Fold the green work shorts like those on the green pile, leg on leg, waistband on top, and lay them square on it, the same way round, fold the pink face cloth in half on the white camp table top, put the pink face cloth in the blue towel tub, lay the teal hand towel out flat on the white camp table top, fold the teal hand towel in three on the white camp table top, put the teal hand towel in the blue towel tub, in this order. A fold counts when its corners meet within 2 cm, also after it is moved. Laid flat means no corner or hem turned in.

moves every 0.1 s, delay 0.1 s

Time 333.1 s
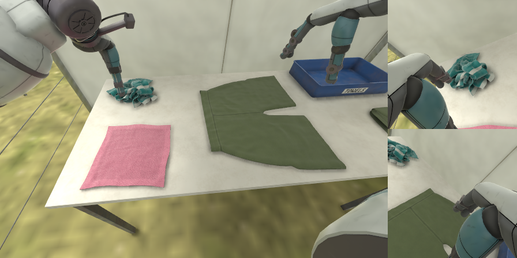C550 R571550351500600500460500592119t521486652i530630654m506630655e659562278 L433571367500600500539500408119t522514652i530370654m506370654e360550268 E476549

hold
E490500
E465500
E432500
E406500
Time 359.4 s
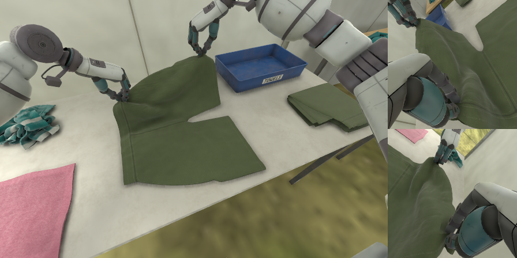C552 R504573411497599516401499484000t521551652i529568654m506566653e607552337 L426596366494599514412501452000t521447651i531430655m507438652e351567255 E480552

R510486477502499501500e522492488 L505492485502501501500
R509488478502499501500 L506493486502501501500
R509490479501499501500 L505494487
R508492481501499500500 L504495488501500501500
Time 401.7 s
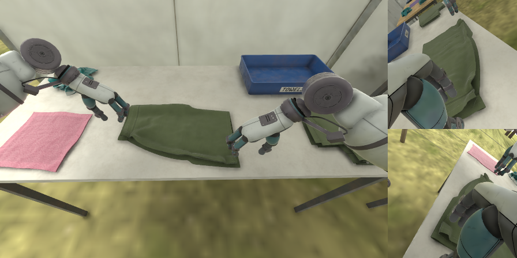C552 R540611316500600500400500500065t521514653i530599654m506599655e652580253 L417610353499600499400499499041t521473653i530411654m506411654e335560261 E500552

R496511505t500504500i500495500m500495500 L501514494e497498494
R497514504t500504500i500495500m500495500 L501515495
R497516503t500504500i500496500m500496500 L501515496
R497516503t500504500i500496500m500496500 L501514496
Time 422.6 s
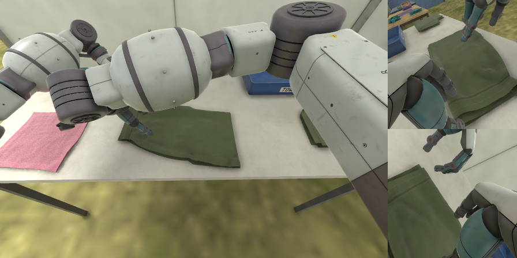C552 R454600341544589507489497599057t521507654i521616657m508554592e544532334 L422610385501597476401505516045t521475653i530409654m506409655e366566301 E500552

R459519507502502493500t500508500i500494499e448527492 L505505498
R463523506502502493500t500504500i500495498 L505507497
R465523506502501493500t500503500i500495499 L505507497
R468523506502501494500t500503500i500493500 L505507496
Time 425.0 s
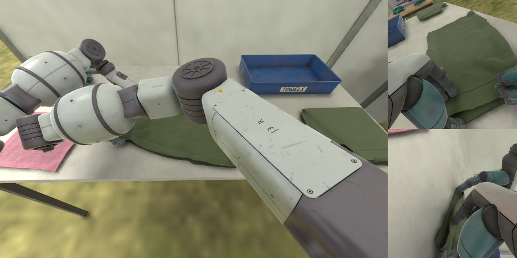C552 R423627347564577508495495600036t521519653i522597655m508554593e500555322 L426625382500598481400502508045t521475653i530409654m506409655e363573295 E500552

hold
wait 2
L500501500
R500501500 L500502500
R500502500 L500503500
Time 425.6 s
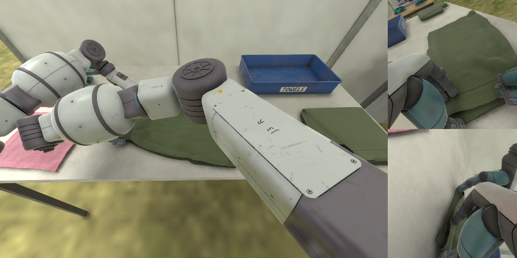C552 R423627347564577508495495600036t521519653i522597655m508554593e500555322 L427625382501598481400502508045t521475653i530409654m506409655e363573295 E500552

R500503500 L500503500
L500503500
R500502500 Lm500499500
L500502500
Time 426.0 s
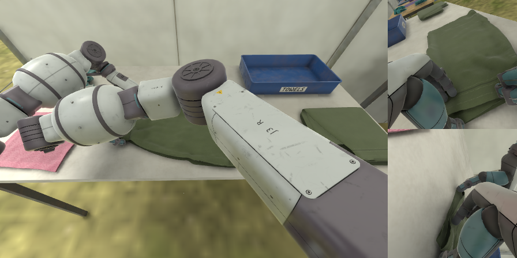C552 R423628347564577508495494600036t521519653i522597655m508554593e500556322 L427626382501598481400503508045t521475653i530409654m506410654e363574295 E500552

R500502501 L499503500
Rt501500500i500499500
R500503500
hold
Ri500499500
hold
Rt503500501 Lm500499501
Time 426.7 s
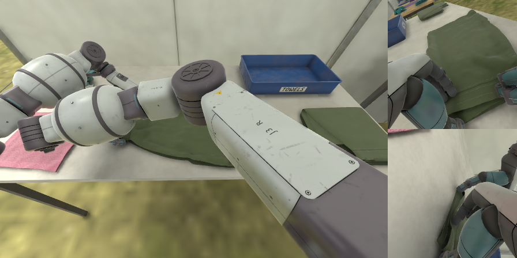C552 R422628347564577507495495600036t520519653i521597655m508554593e500556322 L426626382501598481400503508045t521475653i530409654m506409654e362574295 E500552

hold
R501502501t502501500 L500502500t500499500
R501503502t502506499i501493499m500500499 L501503500t500495499i500502500m500501500
R501503503t502514498i502486498m500500496 Lt501488498i500506499m500503499
R500502503t503523496i503478496 L502503501t501482496i500511498m500505499
R500502502t503524496i503476496m500500496 Lt502478495i500514497m500507499
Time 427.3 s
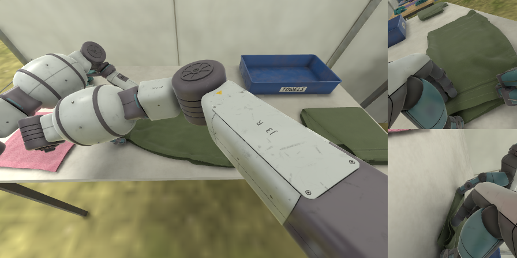C552 R423628348564577508495495600026t521527652i522591654m508554590e500556322 L427626382501598481400503508035t522468652i530413654m506411653e362574295 E500552

R500503502m500500496 L501502500i500511498m500507499
Rm500500496 L501502500500500501500t501488497i500508499m500507499
R499503501t500501501i501493499m500500496 L501503501t500496499i500503500m500505500
R499503501499500500500t500498501i501496499m500500499 L501502501t499499500m500504500
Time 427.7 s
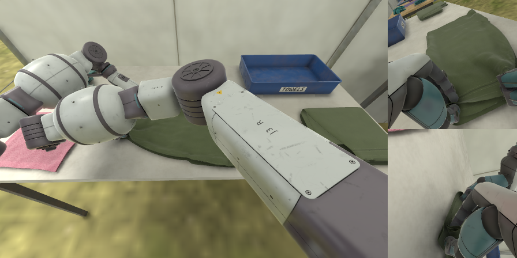C552 R423628349564577508495494600000t523545649i524577652m509554585e500556322 L428627382501598481400502508007t524450648i530426652m506418652e363574295 E500552

R499503501t499493502i499501501m500500503 L501503501t499503502i500499501m500503501
R499503501t499489503i499506502m500500507 L501503501t499503502
R500503502t499489503i499508503 Lt499504502i500498501
R500503503t500496502i499505502m500500505 L500503501t499502501i500499501
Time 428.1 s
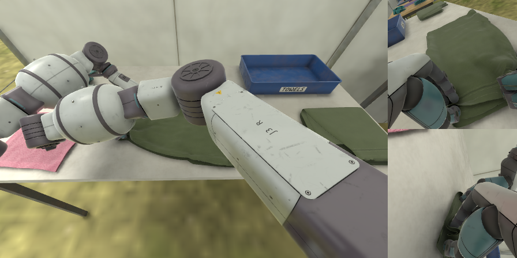C552 R422628349564577508495494600009t521537652i523579653m509554589e500556322 L428627382501598481400502508009t523453650i530425653m506421653e363574296 E500552

R500503503t500497501 L501504501t499502501
R500503503t500501500i500499500 Lt500498500i500502500m500502500
R500503503t501505499i501497499 L501503501t500496499i500503499m500502500
R500503503t501512498i501492498m500500497 L501503501t500490497i500507498m500504500
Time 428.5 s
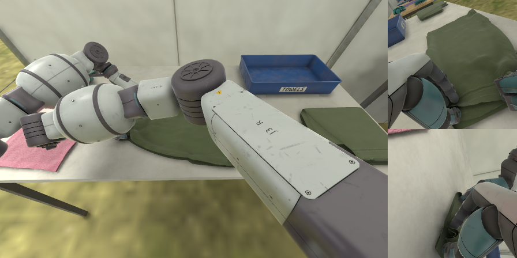C552 R422628350564577508495494600012t521534653i523580654m509554592e500556322 L429627382501598481400502508010t523454651i530425653m506422652e363574296 E500552

R500503503t502518495i502486496m500500496 L501503501t500490497m500504500
R500503503t502522493i503480494 L501503501t501487495i500508497m500505499
R500503503t502518494i503482494m500500496 L501504500i500507498
Ri503484495m500500496 L501503500t501488496i500508498m500504499
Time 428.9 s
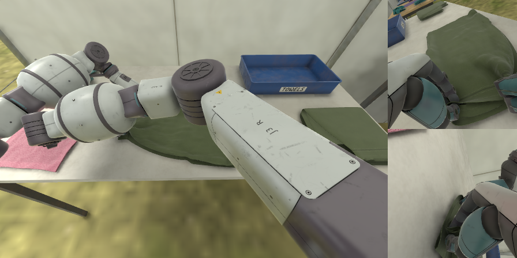C552 R422628351564577508495494600000t522549650i524572652m509554588e500556322 L429627382501598481400502508000t523448649i530429652m506426652e363575296 E500552

R500503501m500500496 L501503501
R500503502t502513495i503484494m500500496 L501503501t500488496i499509497m500504500
R500503503t502514495i503483494m500500496 L501503501t500487495
R499503503t502515495i503483494m500500496 L501503501i499510497m500504500
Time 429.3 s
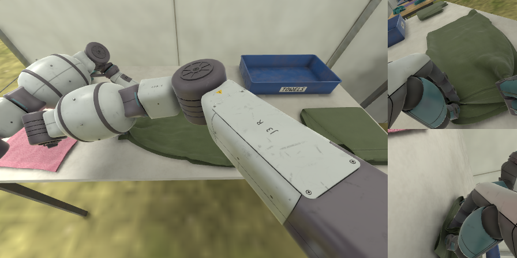C552 R422628352564577508495494600000t523549650i525571653m509554583e500556322 L430627382501598481400502508000t523448650i530429653m506429652e364575296 E500552

R499503503t501515495 L501504501t501486495m500504499
R500503503t501516495i503482494m500501498 L501504501i500511496
R500503503i503482493 L501503501i500511496m500504499
R500503503t501517494i503481493m500502498 L501503501t501485494
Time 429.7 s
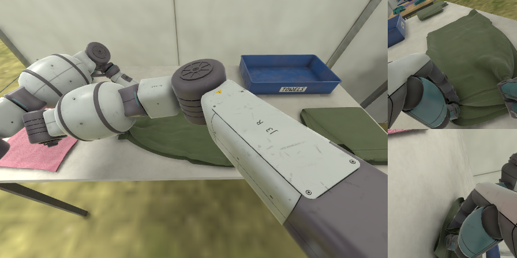C552 R422627352564577508495494600000t522549651i525571653m509555580e500556322 L431627382501598481400502508000t523448650i529429653m506430652e364575296 E500552

Li500512496
L500504500
Rt502518493i504481492
L500503501t501484494m500503499
hold
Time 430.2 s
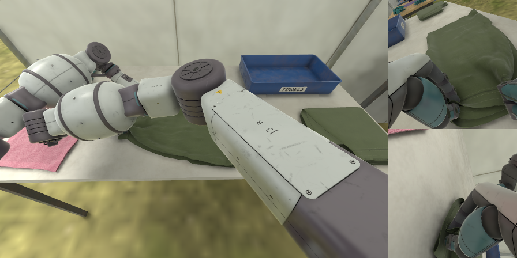C552 R422627353564577508495494600000t523549651i525571654m509556578e500555322 L431627382501598481400502508000t524448651i530430653m506431652e364575296 E500552

hold
Li499512495m500504499
hold
Li499513495
hold
R499502501
Re503506500
R500503500499500501500t500514495i501484494e505512500
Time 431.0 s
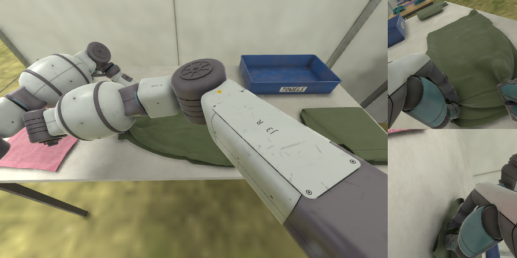C552 R422627353564577508495494600000t523549651i526571654m509556578e500555322 L431627382500598481400502508000t523448651i530430653m506431652e364575296 E500552

R500503499499500502500t500511496i500487495e507512500 Lt501483494
R500502500499500502500t500510497i501488496m500499501e507511500
R501500500500500502500t500502499i501495498m500498504e507511500
R501500500500499502500t500493502i500504501m500500508e507511500 L499504500t501483493m500505499
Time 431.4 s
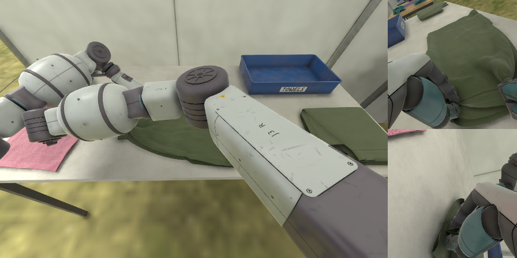C552 R422627352562578507495495600000t522549651i524571654m509556579e503561322 L431627382501598481400502508000t523447651i530429654m506431652e364575296 E500552

R500500500499499502500t500488502i499508501m500499509e507510500 Li500514495
R501500501499500503500i499507501e508509501
R501499501500500505500t499489501i498509501m500500503
R502499502500500508500t500497500i499505501m500500503 Li499514495
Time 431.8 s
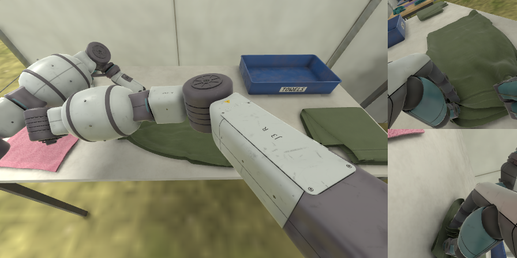C552 R422627352559581507495495600006t522539653i524577655m509554588e505564322 L431627382501598481400502508000t524447651i530429654m506432653e364575296 E500552

R502498501500500510500t500497500i499507500
R503499502500500512500i499504500m500500503
R502499502501500513500t500496500i499505500m500500503
R503499503501500512500t500498500i500501500 Li499514494m501505498
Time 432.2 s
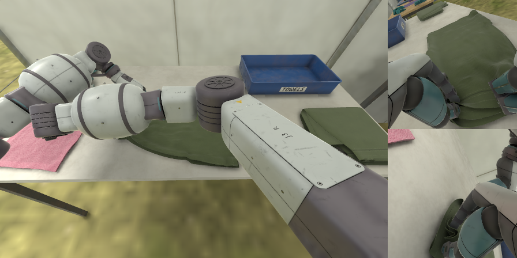C552 R423626353545589508496494600015t522534653i523585655m509554591e516567325 L431627382501598481400502508000t523447651i530430654m506432653e364575296 E500552

R503499502500499512500t500495500i500502500e523505505
R502500502500499512500t500493500i500505500
R503501501500500513500t500492500i499506500 Lt501482493
R503501501500500513500
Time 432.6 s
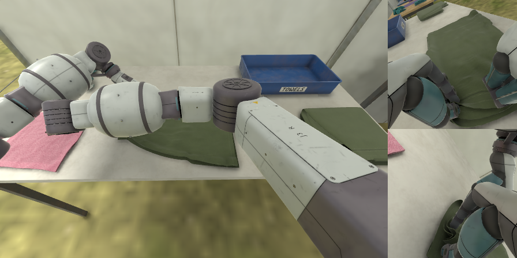C552 R423626353530595509496492600021t522530653i522587655m509554593e523569326 L431627382501598481400502508000t523447651i530430654m506432653e364575296 E500552

R503502501500500512500
R502503501499500511500t500499500
R502502501499500511500
R502503500500500510500e518508499
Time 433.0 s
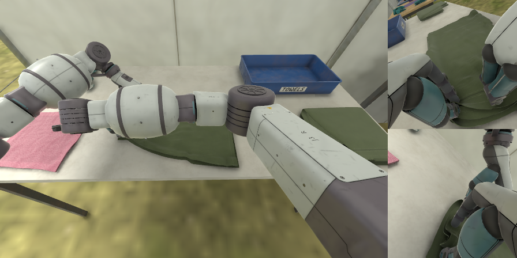C552 R423626353513599509498492600028t521524653i522592655m509554593e533574326 L431627382501598481400502508000t523447651i529429654m506432653e364575296 E500552

R502503500500500508500
R501502501500500506500
hold
hold
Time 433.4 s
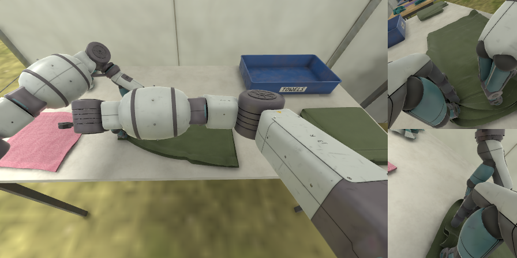C552 R423627353500600508499492600028t521525653i522592655m509554593e540578326 L431627382501598481400502508000t523447651i529429654m506432653e364575296 E500552

hold
R499503500
R500504500
Ri500500499
R500504501t502499500
R499505501
Rt502498501
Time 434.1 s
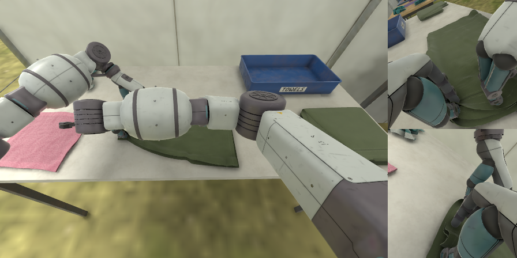C552 R423627353499600508499492600028t521525653i522592654m509554593e540578326 L431627382501598481400502508000t523447651i529429654m506432653e364575296 E500552

hold
Rt502502500i500499500
Rt502506499i501495500m500500497
Rm500499496
R500504501t501504500
Rm500500496
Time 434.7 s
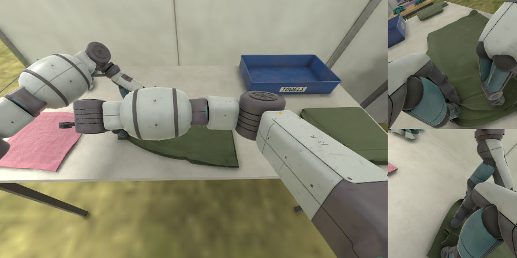C552 R423627353499600508499492600023t521528652i522589654m509554590e540578326 L431627382501598481400502508000t523447651i529429654m506432653e364575296 E500552

Ri499500500
Rt501500500
R500504502m500500501
R500504502501500499500t500499500m499500506
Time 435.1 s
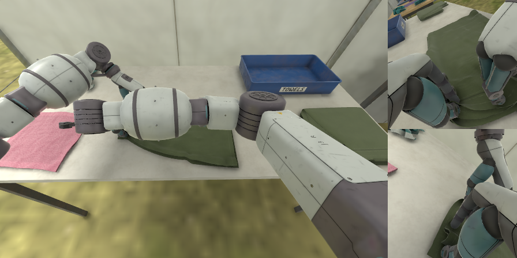C552 R423627353499600508499492600022t521529653i522588654m509554587e540578326 L431627382501598481400502508000t523447651i529429654m506432653e364575296 E500552

R500505503t501502500i500498500
R500505503502500500500t501507499i501494499m500500501
R500504503t502515498i502487498m500500496
R500505504t502522495i503480495
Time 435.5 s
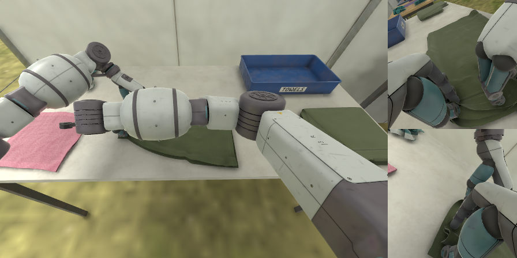C552 R423627354499600509498491600018t521531652i523585654m508554591e540578326 L431627382501598481400502508000t523447651i529429654m506432653e364575296 E500552

Rt502521495i503480495m500500496
R500503503502500499500t502516496i502486496m500500496
R500502502t501507498i501493498m500500496
R499503502t501505499i501494499m500500496
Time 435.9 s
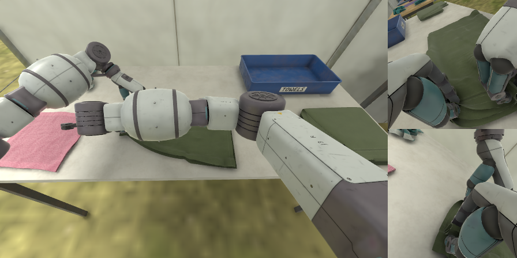C552 R423628355500599511498489599000t522547650i525571651m509554584e540578326 L431627382501598481400502508000t523447651i529429654m506432653e364575296 E500552

R499504503501500500500t501504500i501496500m500500496
R500504503t501505499i501494499
R500505503501500500500t501506499m500501497
R500505504
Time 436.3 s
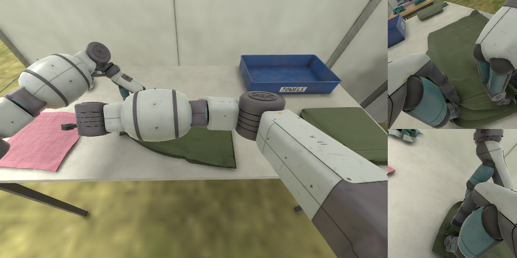C552 R423628356499599512498488599000t522547650i525571652m509554581e540578326 L431627382501598481400502508000t523447651i529429654m506432653e364575296 E500552

R500505504501500499500t501507499i501493499m500502498
Rt501509497i501490497
R500505503501500500500t502515495i503485494
R500505504501500500500t502517495i503484494
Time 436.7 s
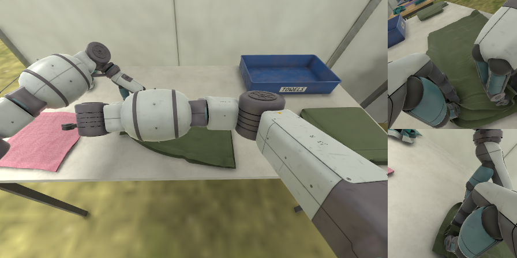C552 R423627356500599514498486599000t522547651i525570653m509556578e540578326 L431627382501598481400502508000t523447651i529429654m506432653e364575296 E500552

Ri503484494
R500505503501500499500t502517494
R500505503i502482493
R500505504501500500500t501517494
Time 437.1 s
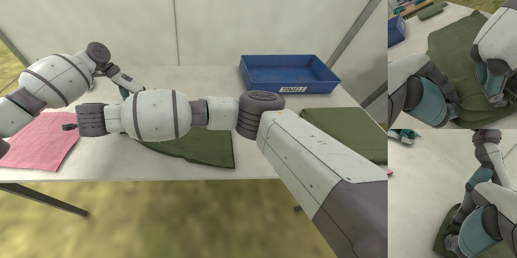C552 R423627357500599515498485599000t522549651i525571653m509556578e540578326 L431627382501598481400502508000t523447651i529429654m506432653e364575296 E500552

R500505504501500500500t502517494
hold
R500505503501501500500i503481493
hold
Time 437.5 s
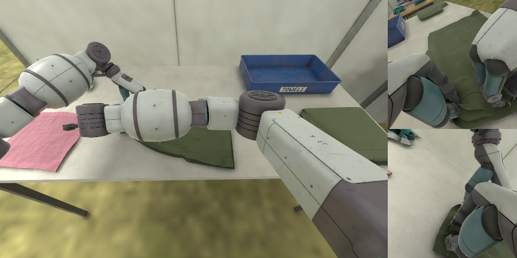C552 R423627358499599516499484599000t522549651i524571653m509556578e540578326 L431627382501598481400502508000t523447651i529429654m506432653e364575296 E500552

R500504502
Rt502518493
hold
R500505501
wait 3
R500504501
R500504500499500499500t502517494i503482493
R500504499t502514496i503485495
R500503499t501512496i502486495
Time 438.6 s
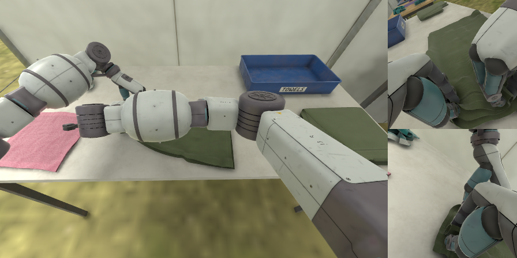C552 R423627358499599517499483599000t522548651i524570653m509556578e540578326 L431627382501598481400502508000t523447651i529429654m506432653e364575296 E500552

R500503498499499500500t501508498i502490497m500500502
R500503498498500500500t500499500i500498499m500498508
Rt500492502i499505501m500497510
R499504499499500499500m500499511
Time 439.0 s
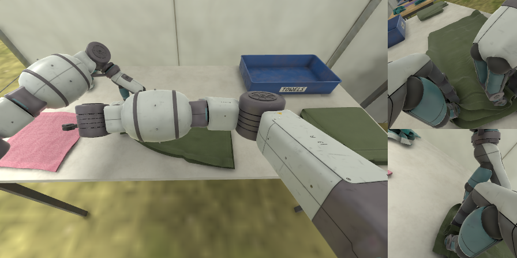C552 R423627357499599515499485599000t522548652i525571654m509555581e540578326 L431627382501598481400502508000t523447651i529429654m506432653e364575296 E500552

R500503498t500488502i499508501
R500504498498500500500t500490502i499504501
R500504498t500486501i499507500m500500502
R500504498t500489501i499503500
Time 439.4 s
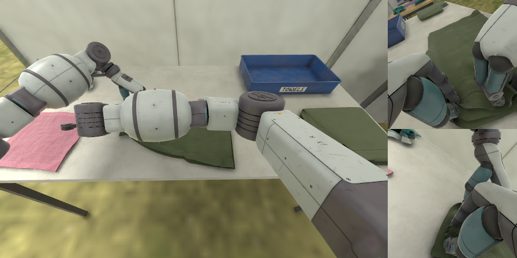C552 R423627356499599514499486599004t521542653i523578655m509554591e540578326 L431627382501598481400502508000t523447651i529429654m506432653e364575296 E500552

R500503498499500499500t500486501i499506500m500500501
Rt500488501
R500504499499500499500t500486501i499507500
R500503498
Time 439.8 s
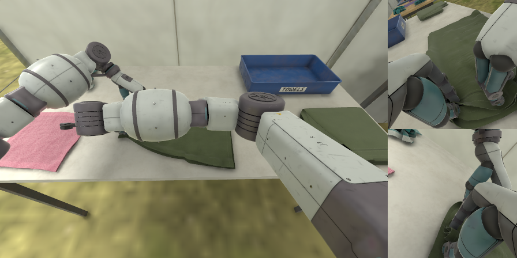C552 R423627355500599512499488599014t521534653i523583655m509554593e540579326 L431627382501598481400502508000t523447651i529429654m506432653e364575296 E500552

R500503498499500500500t500486501
R500503498499500500500
R500504498t501488500i500502500
R499503498499500499500
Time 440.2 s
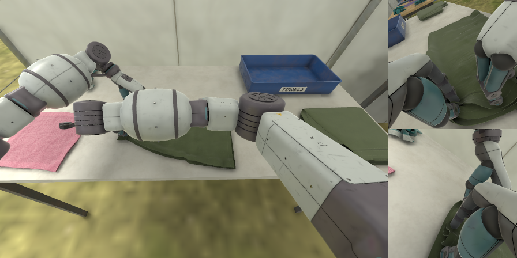C552 R423626354499599511499489599025t521525653i522588655m509554593e540579325 L431627382501598481400502508000t523447651i529429654m506432653e364575296 E500552

R499503498t501489500i500503500
R499503498499500500500i499503500
R500503497t500491501i499504500
R500503498499499500500t500493501
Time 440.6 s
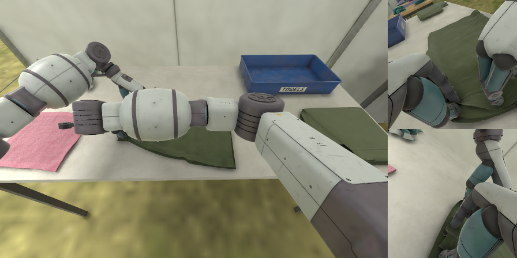C552 R423627353500600509499491600032t522520653i522590655m509554593e540579325 L431627382501598481400502508000t523447651i529429654m506432653e364575296 E500552

hold
R500503499500500499500t500495501i500502500
Rt500496501
Rt499497501
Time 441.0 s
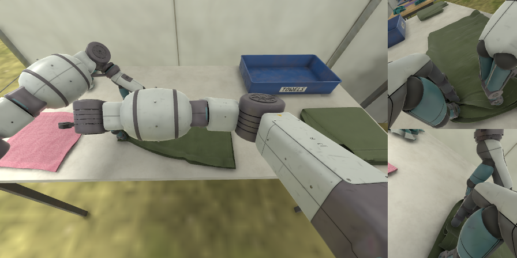C552 R423627353500600508499492600034t522519653i522593655m509554593e540579325 L431627382501598481400502508000t523447651i529429654m506432653e364575296 E500552

Rt499498500i500498500
R499504500499500500500t500504499i501494499m500500498
R499505501498500500500t500508499i501491499m500499496
R500504501498500500500
R500504502498500500500t500504500i500497500m500500496
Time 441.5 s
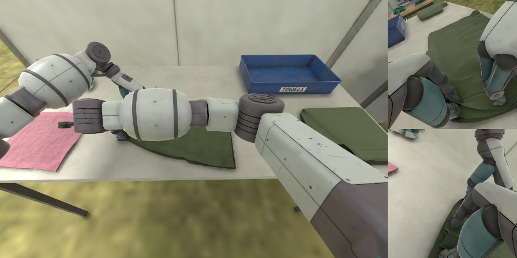C552 R423627353500600507499493600028t521523653i522589654m509554591e540580325 L431627382501598481400502508000t523447651i529429654m506432653e364575296 E500552

R500504502497500499500i500499500m500500496
R500504502497500499500
R500505501m500501499
Rm500501501
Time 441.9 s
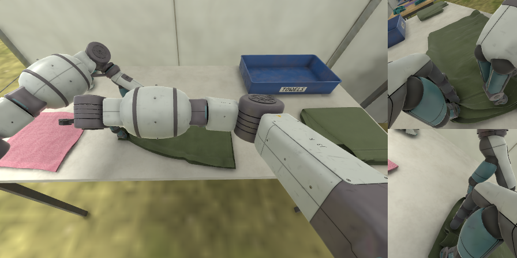C552 R423627353500600502499498600023t522526653i523585654m509554586e540580325 L431627382501598481400502508000t523447651i529429654m506432653e364575296 E500552

R500505500m500500502
Ri500501501m500500503
Rm500500503
R500506500t500499500
Rt499500500m500500502
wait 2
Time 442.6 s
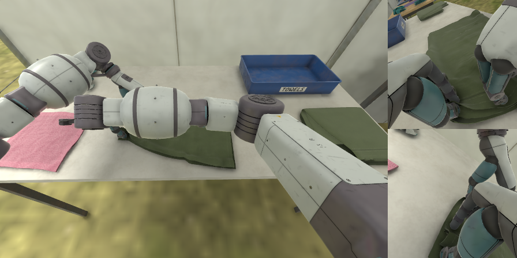C552 R423627353500600503499497600023t521526653i523585654m509554590e540580325 L431627382501598481400502508000t523447651i529429654m506432653e364575296 E500552

R500506501t500500501m500500501
Rt500499500i499503500m500500502
R500506502500500500500t500499500i499504500
Rt500499500i499505500m500500502
R500505502501500499500t500502500i499503500
R500505503i500501500
R500506503501500500500t501507499i501495500m500500499
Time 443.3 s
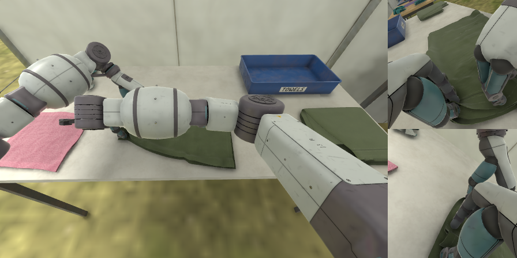C552 R423627353500600504499496600025t521525653i522587654m509554593e539580325 L431627382501598481400502508000t523447651i529429654m506432653e364575296 E500552

R500506503501500500500t501514498i501489498m500500496
Rt502520496i502483496
Rt501515497i502486497m500500496
Rt501506499i501493499m500500496
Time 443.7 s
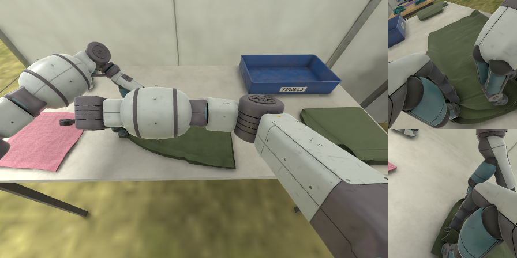C552 R423627354500600505499495600010t522536652i524579653m509554590e540580325 L431627382501598481400502508000t523447651i529429654m506432653e364575296 E500552

Rt500498501i500499501m500500496
Rt500496502i500501501m500500496
R499504500500499500500t500496502i500502501m500500498
R500505501501499500500t499494501i499505501m500500503
